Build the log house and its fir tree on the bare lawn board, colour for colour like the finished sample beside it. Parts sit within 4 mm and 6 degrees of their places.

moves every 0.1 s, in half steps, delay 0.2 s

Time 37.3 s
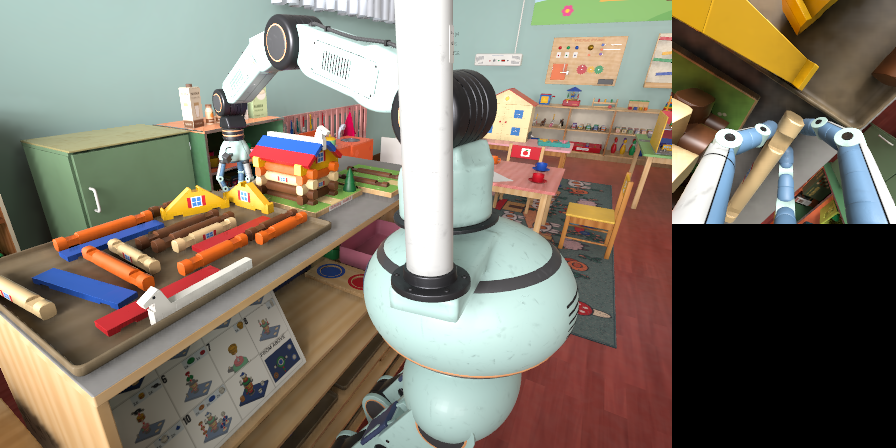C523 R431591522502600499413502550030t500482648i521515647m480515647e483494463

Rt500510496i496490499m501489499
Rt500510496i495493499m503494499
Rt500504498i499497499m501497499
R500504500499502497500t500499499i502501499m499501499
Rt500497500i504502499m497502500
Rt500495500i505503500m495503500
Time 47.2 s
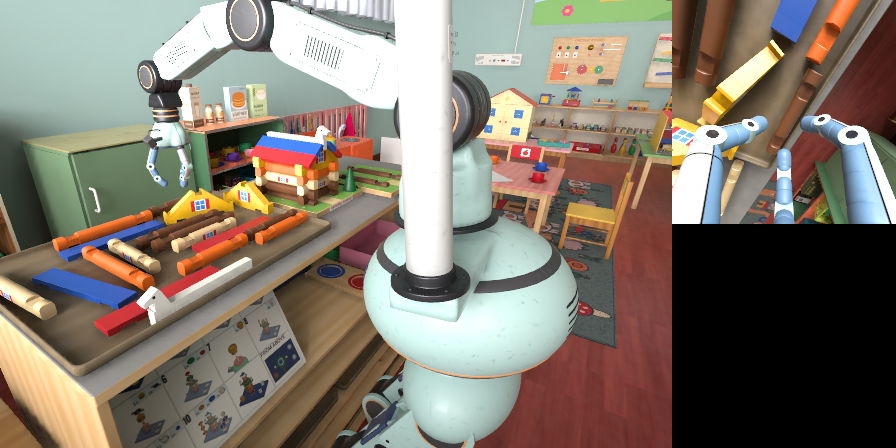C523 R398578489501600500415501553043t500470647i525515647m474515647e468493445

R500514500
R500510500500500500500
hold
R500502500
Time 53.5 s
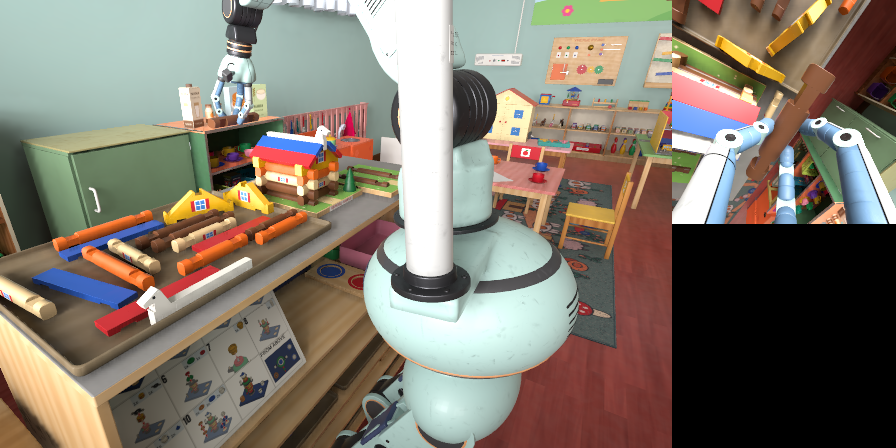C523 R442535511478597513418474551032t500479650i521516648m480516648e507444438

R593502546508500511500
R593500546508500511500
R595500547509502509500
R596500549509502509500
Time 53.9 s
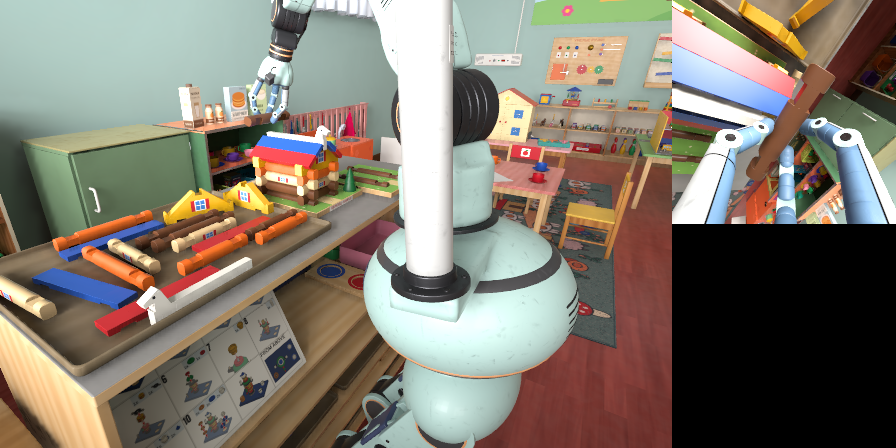C523 R463535521470593519421464550032t500479650i521516648m480516648e517440439

R595502547508500511500
R595502547508500511500
R594502549508500511500
R592502548508502511500
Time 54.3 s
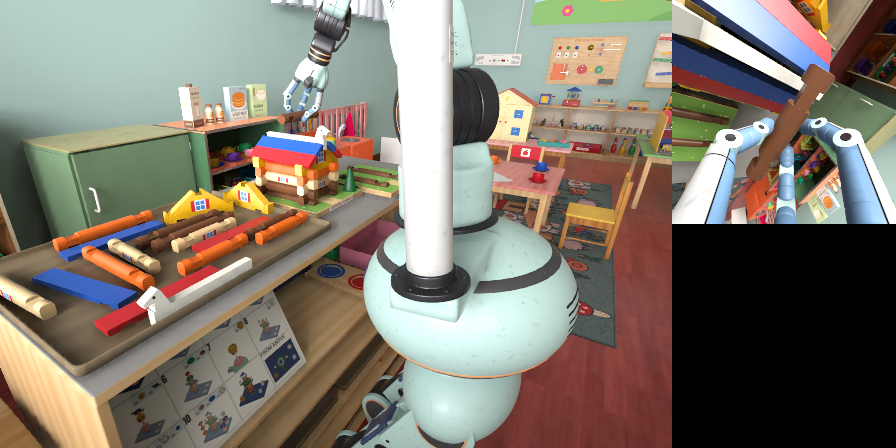C523 R484535532462589524425455548032t500479650i521516648m480516648e525439442

R597504548508502511500
R595506547508500511500
R594516549509500512500
R591530547510502510500
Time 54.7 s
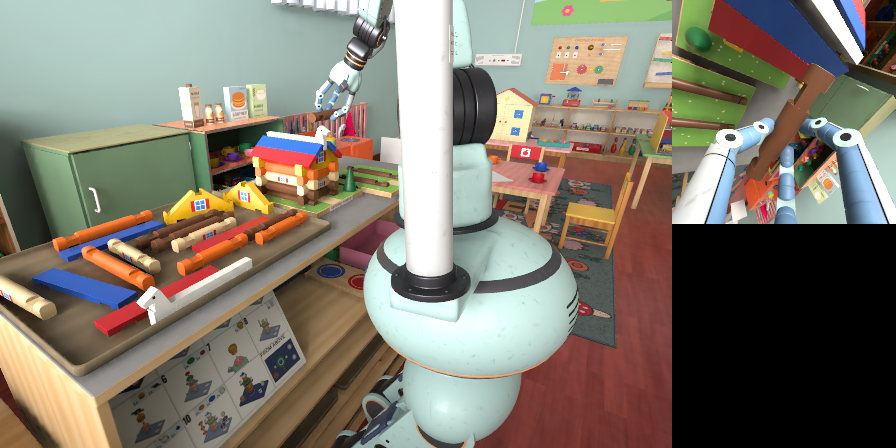C523 R504536543454584529429446545032t500479650i521516648m480516648e533441448

R585548541509502509500
R574562535506500510500
R559578530505500507500
R544590524504502505500
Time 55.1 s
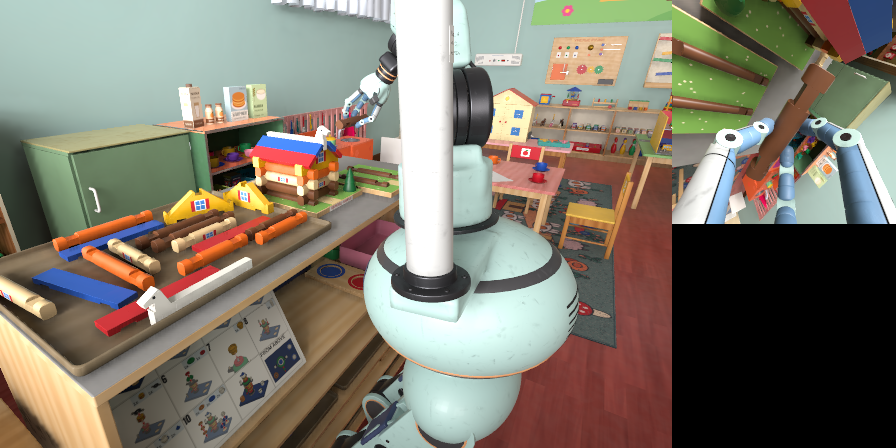C523 R524548553447578534435437542032t500479650i521516648m480516648e543449459

R533598515
R520598509502500501500
R512586504
R505564503
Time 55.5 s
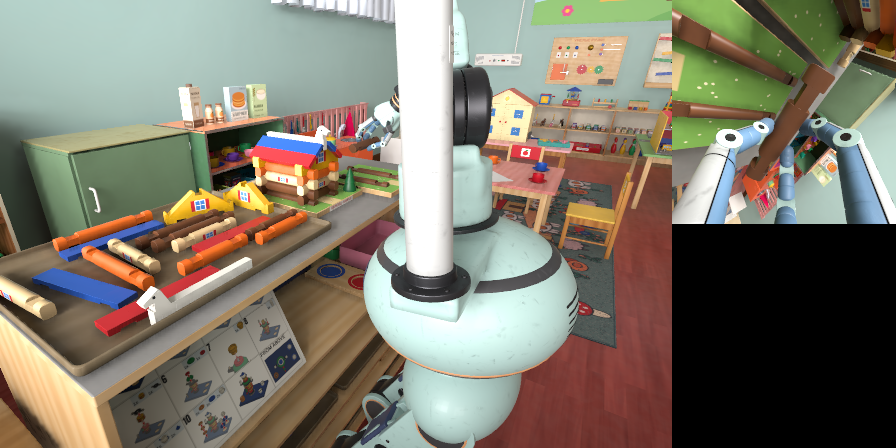C523 R531569556445576535436435541032t500479650i521516648m480516648e548461471

R502544501
R500526500
R498514499
R499508497
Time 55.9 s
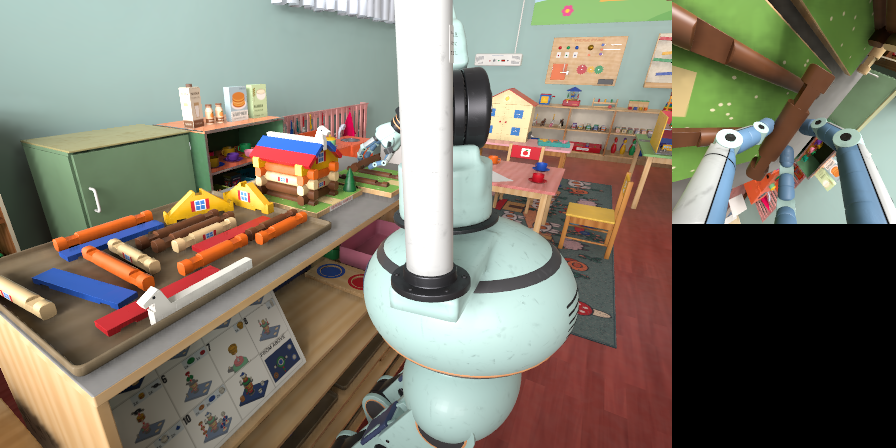C523 R531578557445576536436435541032t500479650i521516648m480516648e549467475

R501506498
hold
hold
hold
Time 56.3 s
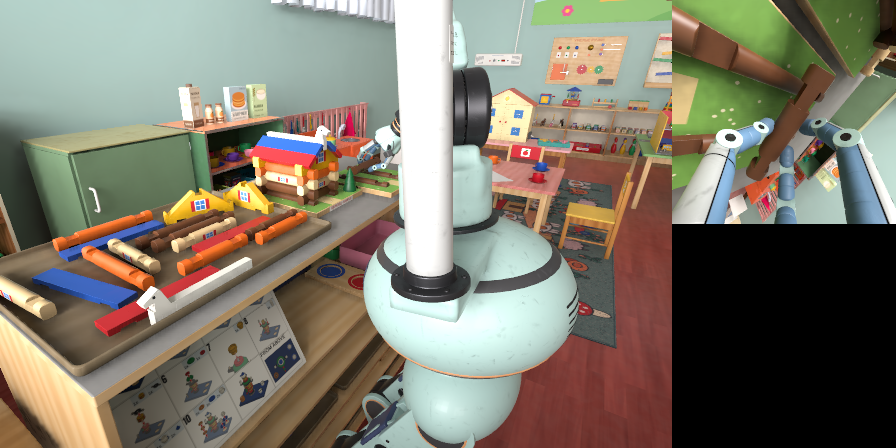C523 R531579556445576536436435541032t500479650i521516648m480516648e549468476

hold
R500502500499500502500
R499504502497502501500
R499506502
R500508500
R501508498
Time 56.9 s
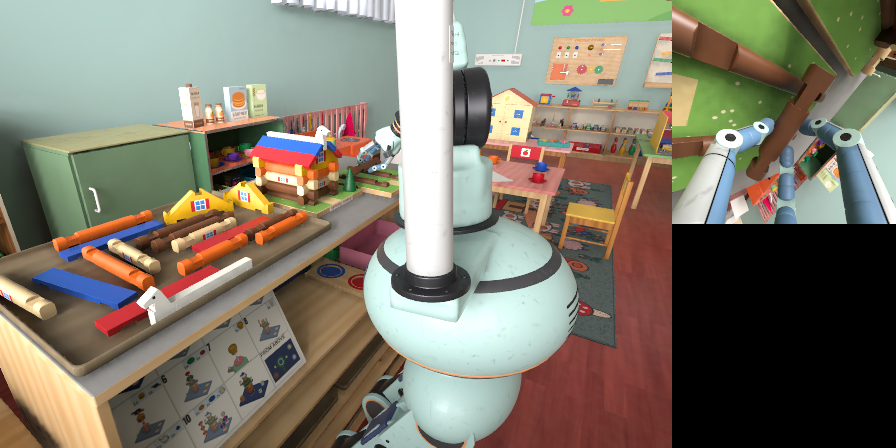C523 R531580557445576535437435542032t500479650i521516648m480516648e549469476

R500508500
R500508500
R500508500
R500508500
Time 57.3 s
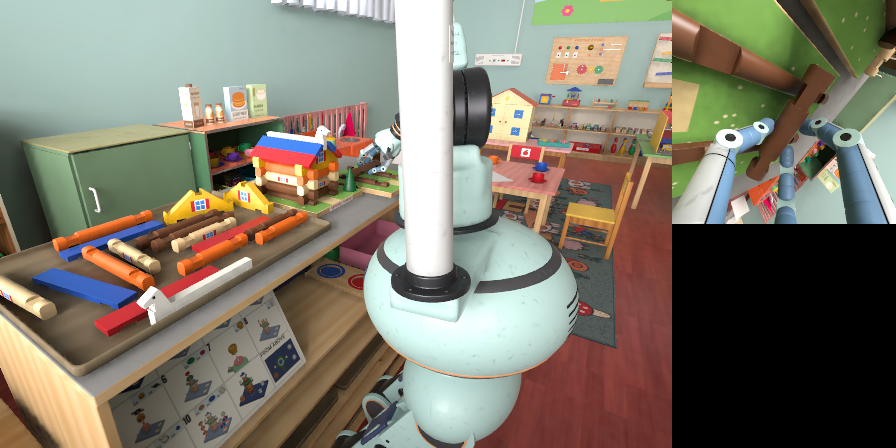C523 R531582556445576535437435542032t500479650i521516648m480516648e550470477

R500506500
R500504500
hold
hold
Rt500504498i499498499m500497499
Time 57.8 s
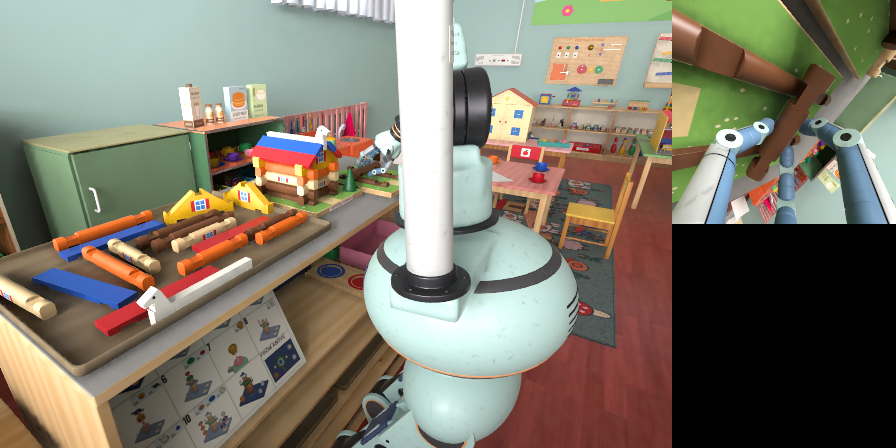C523 R531583556445576535437435542033t500479650i521516648m480516648e550471477

R500502500t500499500i499500500m501500500
Rt500498500i502501500m498501500
Rt500497500i504501500m496501500
Rt500488497i509503499m491502499
Rt500485496i514504499m486503499
Rt500491497i509501499m490501499
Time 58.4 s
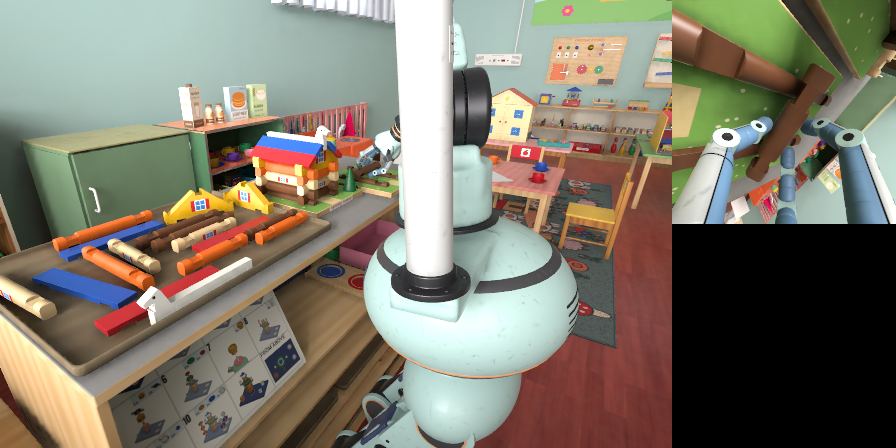C523 R531583556445576535437435542042t500474650i524518648m476518648e550471477

Rt500499498i501498499m498498499
R499498502i495496500m504496500
R496496503t500503500m505497500
R497494501i497498500
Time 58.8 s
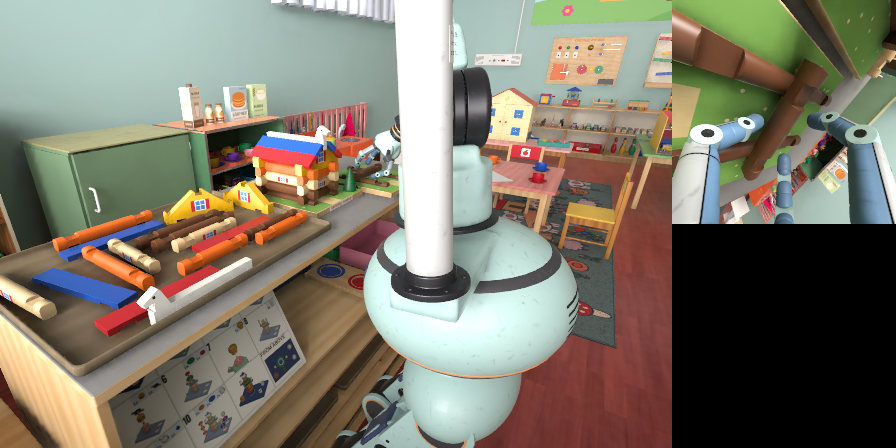C523 R531583557446576535437435542054t500466647i531518647m469518647e550471477

R504494497
R506494497
R507494495
R507494495
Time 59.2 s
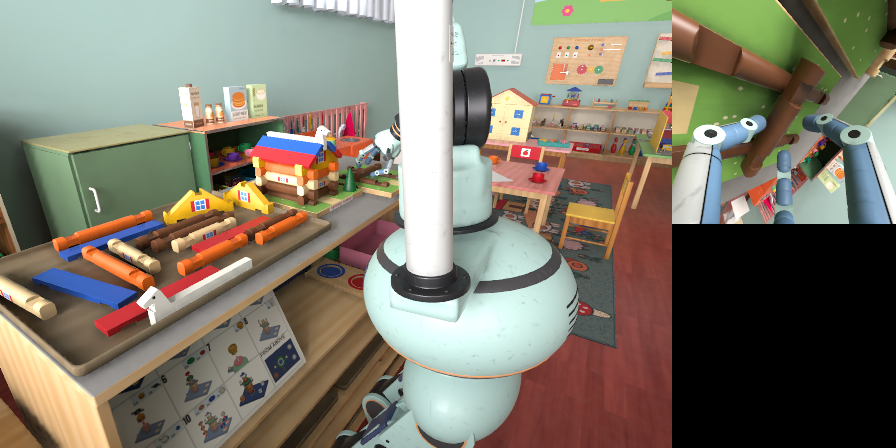C523 R531581556445576535437435542048t500468647i528516647m472516647e550470477

R510494494
R510492494
R510490494
R511490492
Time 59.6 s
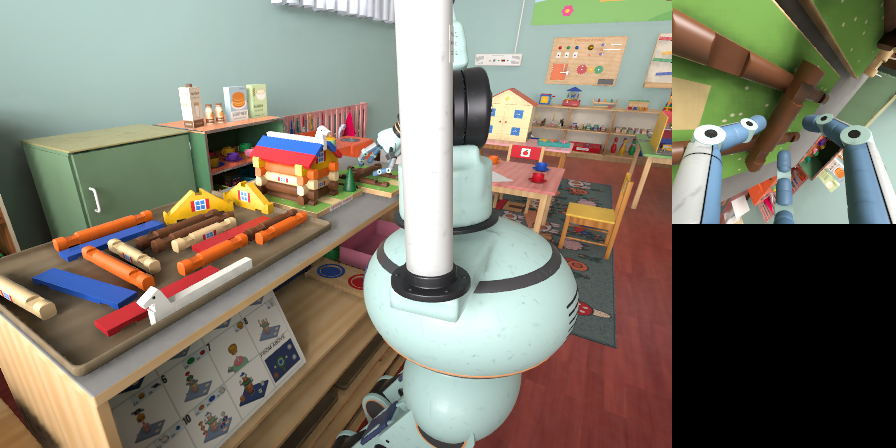C523 R533580555446576535437435542048t500468647i528516647m472516647e551468476

R512492491
R507490495
R499486502
R490488506499500497500
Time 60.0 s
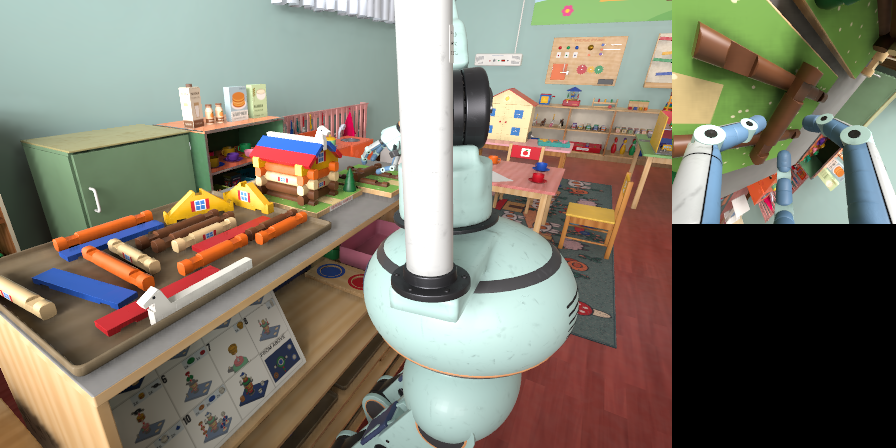C523 R535578553445576535437435542048t500468647i528516647m472516647e552466474

R487494507495500493500
R487498507488500484500
R491500504483498477500
R494498503481498472500
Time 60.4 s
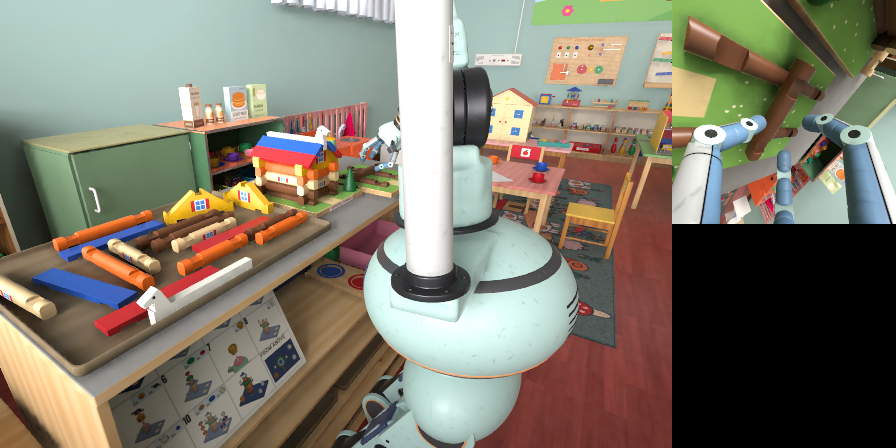C523 R533576555450581532433441545048t500468647i528516647m472516647e549465474

R493498505482500470500
R493498505482500470500
R494500503481500472500
R494500503479500471500
